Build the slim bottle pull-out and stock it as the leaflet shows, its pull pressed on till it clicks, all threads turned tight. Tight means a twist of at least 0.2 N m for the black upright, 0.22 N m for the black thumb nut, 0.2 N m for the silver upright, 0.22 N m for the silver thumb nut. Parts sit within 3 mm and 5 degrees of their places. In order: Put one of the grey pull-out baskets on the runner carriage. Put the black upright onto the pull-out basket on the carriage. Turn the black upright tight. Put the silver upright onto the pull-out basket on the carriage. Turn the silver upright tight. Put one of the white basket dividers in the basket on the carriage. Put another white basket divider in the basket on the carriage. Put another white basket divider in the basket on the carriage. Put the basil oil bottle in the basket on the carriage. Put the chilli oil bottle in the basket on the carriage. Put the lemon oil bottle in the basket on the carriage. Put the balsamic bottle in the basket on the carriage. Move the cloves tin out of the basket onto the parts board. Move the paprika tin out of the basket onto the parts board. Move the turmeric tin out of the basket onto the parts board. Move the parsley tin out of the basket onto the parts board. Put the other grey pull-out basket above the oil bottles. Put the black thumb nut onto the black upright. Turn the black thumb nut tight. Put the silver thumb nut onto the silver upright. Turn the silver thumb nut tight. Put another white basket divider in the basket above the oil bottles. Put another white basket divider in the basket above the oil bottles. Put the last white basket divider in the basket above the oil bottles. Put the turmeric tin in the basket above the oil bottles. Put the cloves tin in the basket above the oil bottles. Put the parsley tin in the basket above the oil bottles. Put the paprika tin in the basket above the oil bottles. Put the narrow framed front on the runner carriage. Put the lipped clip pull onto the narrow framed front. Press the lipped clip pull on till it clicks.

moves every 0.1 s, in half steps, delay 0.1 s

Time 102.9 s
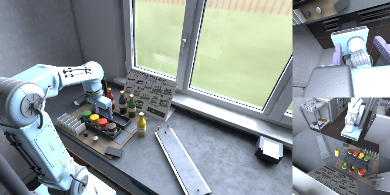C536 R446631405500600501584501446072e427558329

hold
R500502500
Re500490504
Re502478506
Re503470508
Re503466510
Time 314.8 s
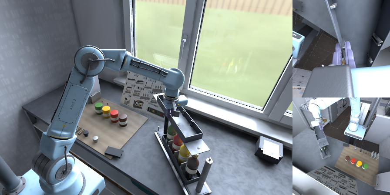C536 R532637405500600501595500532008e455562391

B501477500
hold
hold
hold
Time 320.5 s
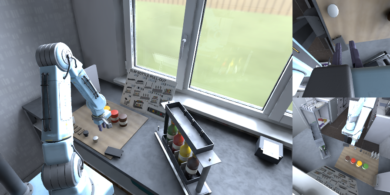C536 R434689432500600500549500587019e419563399

R397556534502480500500
R401554532502480500500
R411548529500482500500
R434536523500488500500
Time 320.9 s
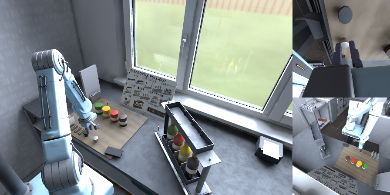C536 R414700439499600500537500593019e406573409

R455524514500492500500
R479512506
R496502502502498502500
hold
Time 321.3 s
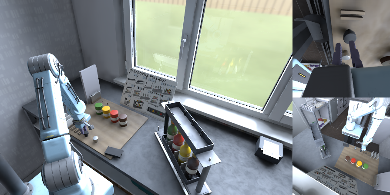C536 R403706442500600500531500595019e399579412

R500500500500500500500
hold
R500500500
hold
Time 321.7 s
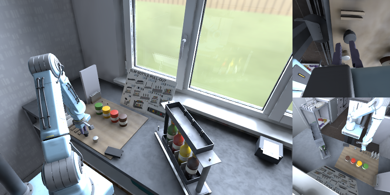C536 R403706442499600500530500595019e399579412

hold
hold
R500500500500500500527
hold
hold
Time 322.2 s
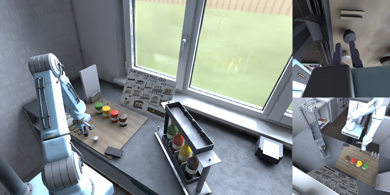C536 R403706442499600500530500595021e399579412

hold
hold
hold
R500508500
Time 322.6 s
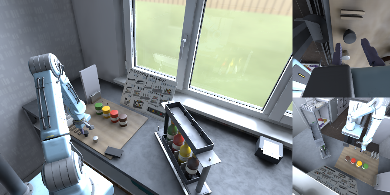C536 R403706442499600500530500595046e399579412

R500520500
R502528502
R502526504
R502520504
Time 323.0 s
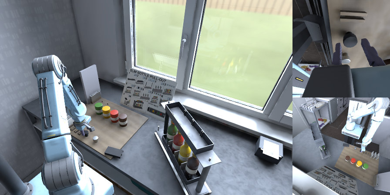C536 R403710442499600500531500595046e400581415

R502514506
R502508506
hold
hold
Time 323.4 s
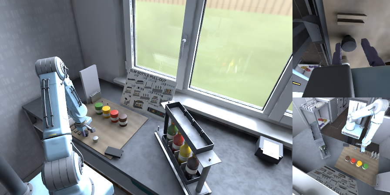C536 R404713444499600500530500595046e401584418

hold
R500500500500500500460
R500500500500500500460
R500500500500500500460
R500500500500500500464
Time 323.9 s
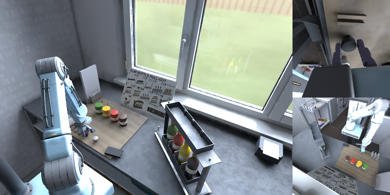C536 R404713444499600500530500595033e401584418

hold
hold
R500490500
R502474500
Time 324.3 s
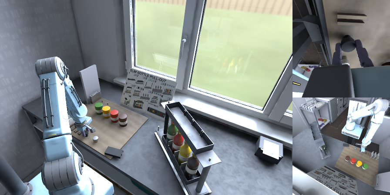C536 R404713444499600500530500595032e401584418

R510452501
R522432500500498500500e500452456
R548426500
R580432500500496500500
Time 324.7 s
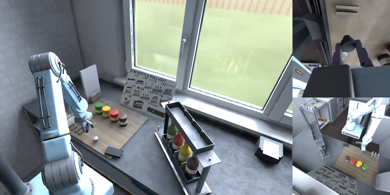C536 R407701444499600501529500596032e401577411

R606438501500494500500
R610442501500494500500
R610442501498496500500
R612444501498496500500e556474472
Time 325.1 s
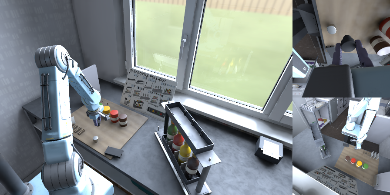C536 R430687444499600501526500597032e414567404

R610444501500494500500e552478474
R608444501500494500500e552480474
R612442503500494500500e554484476
R610444501500494500500e552488480
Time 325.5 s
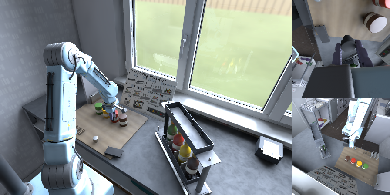C536 R452676444499600500522500597032e427562398

R608444501e547492484
R610444503500496500500e547498488
R612444503500494500500e549502492
R612444501500494500500e549504494
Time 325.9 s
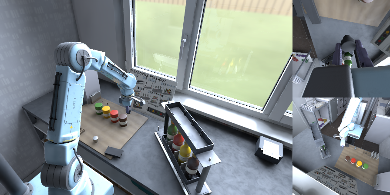C536 R480662444499600500518500598032e438560394

R610444501500494500500e548510498
R612444503500494500500
R612444503500496498500
R612446501500496498500
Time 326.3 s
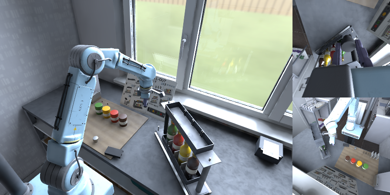C536 R504649444499600500514500599032e449562394

R608452501500494500500
R606462501500494500500
R588478501500496500500
R564494501e552528502
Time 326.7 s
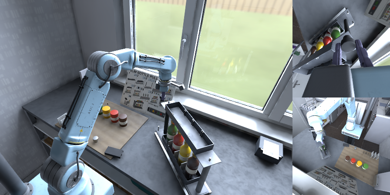C536 R528639444499600500510500600032e463568395

R538502501500498500500
R516502499
hold
hold
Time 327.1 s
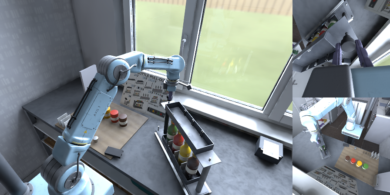C536 R535639444499600500509500600032e471573396

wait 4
R500506502
R500512504
R500514502
R500514500
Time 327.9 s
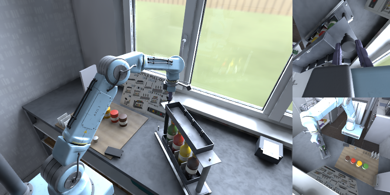C536 R535641445499600500509500600032e471573396

R500516500
R500516500
R500510500
hold
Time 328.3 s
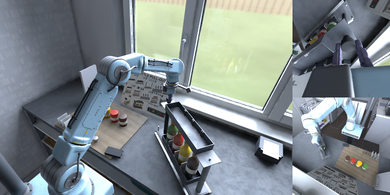C536 R535644445499600500509500600032e472574397

hold
R494502502500546498500
R488502503500594498500
R487502507500610500500e468504528
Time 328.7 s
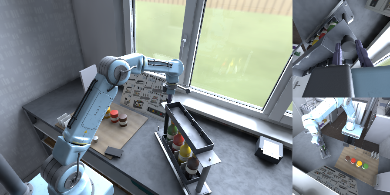C536 R534644445500600500522500598032e470574398

R489502509500610498500e467510533
R491502513500612498500e471512532
R495502514500610498500e475516532
R499502514500608498500e477522536
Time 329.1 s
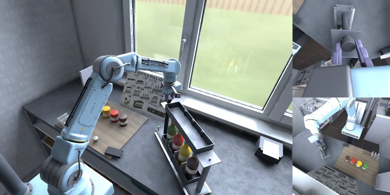C536 R531644447500600501588500548032e464575404

R501502516500612498500
R505502514498612498500
R509500515498610498500
R513500511498610498500e491538537
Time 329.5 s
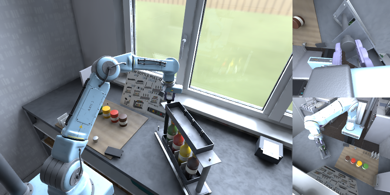C536 R531644450500600501595500468032e460580411

R515500509498610498500e495542538
R517500507498610498500e499542534
R520500504498610498500e504544530
R522498500498610498500e508544527
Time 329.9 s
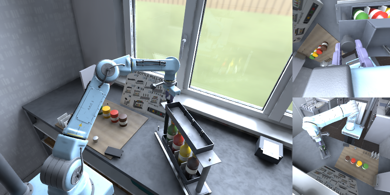C536 R533645453500600500539501408031e459589419

R522498498498608498500e510542523
R521498494498610498500e510542523
R521498490498610498500
R519498487498610500500
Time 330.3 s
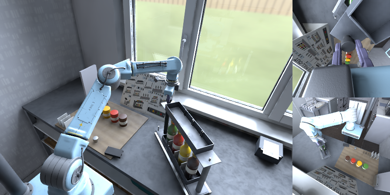C536 R536645453500600501457500410032e460598424

R515496483498610500500
R513496483498610500500e511542517
R510496481498610500500e511542517
R508496481498610502500e509540513
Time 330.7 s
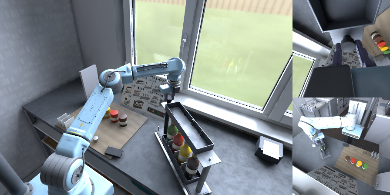C536 R538645451500600501404500471032e461606428

R504494480498610502500e507542513
R499494482500610502500
R497494484500610500500
R493494485500612500500
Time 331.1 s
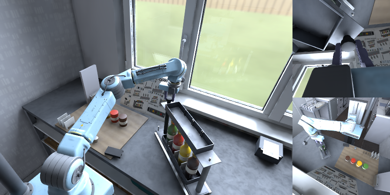C536 R538645447499600500414500552032e461615432

R491492487500612500500
R491492491502610500500
R491492493502602498500
R496492496502564498500
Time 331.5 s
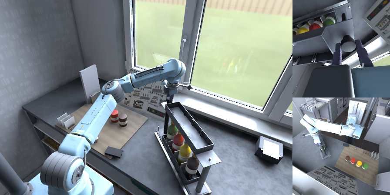C536 R535646445499600500482500598032e461624434

hold
hold
hold
R504492496502502498510
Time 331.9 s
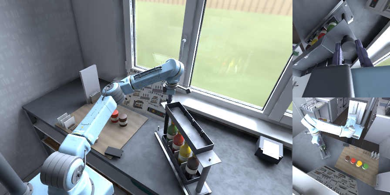C536 R534646445499600500510500600032e461627435

R504492496500502498509
hold
R500500502502500500500
R500502500
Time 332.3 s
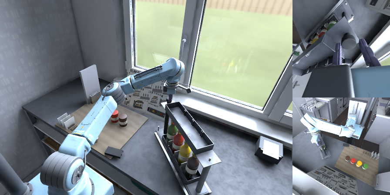C536 R535645445500600500511500599041e461626434

R500500496
R502500494500478500500
R508500497500440500500
R514500501498414500500
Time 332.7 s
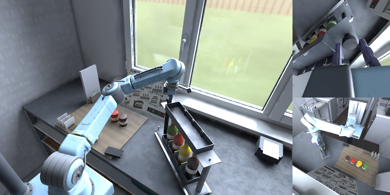C536 R535645444499600501497499600041e461626434

R516500505498400500500
R515502509500392500500
R513500511500390500500
R511500515500388500500
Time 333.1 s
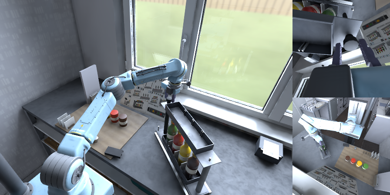C536 R538645446499600500428500569041e462617432

R509500517500390500500
R505500516500390500500
R501500518500390500500e503466484
R495500518500390500500e501470486
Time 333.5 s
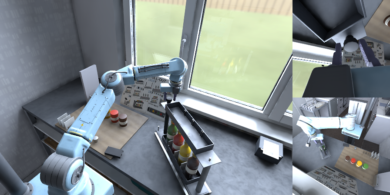C536 R540645449500600500400500491041e462606427

R491500517500388500500e497466484
R489500515500390500500e495466484
R487500511498390500500e495466484
R483500509498388500500e493464483
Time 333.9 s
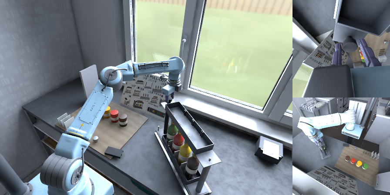C536 R538645453500600500441500419041e462599424

R482500505500388502500e492462479
R480500500500388502500e492460477
R482500497500390500500e492460475
R482500495500390500500e494460471
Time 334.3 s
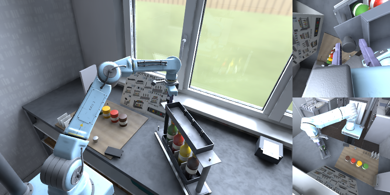C536 R534645453500600500522500403041e460591419

R485500491500388500500e499460468
R487500487500390500500e501460468
R489500485500390500500e505464466
R493500483500390500500e511468463
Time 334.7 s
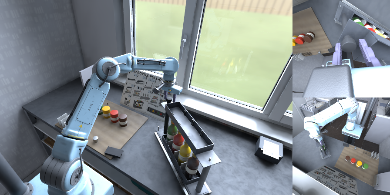C536 R531645451501600500588500452041e460582413

R497500482500388500500e515470463
R501500482500388500500e519474463
R503500484500388500500e523478464
R507500485500390502500e525484466
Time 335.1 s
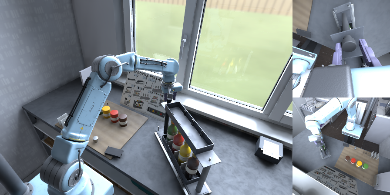C536 R531645447501600500594499535041e463575405

R511498487500392502500e526490470
R515500489502394500500e528494472
R517500493502392500500e528498474
R516498495500398500500
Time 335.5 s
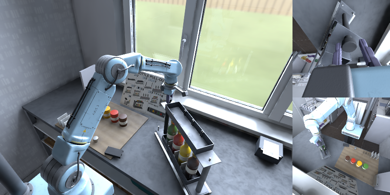C536 R533645444500600501537499593041e469573398

R510500503500434500500
R504502504500476500500
R500500504
hold
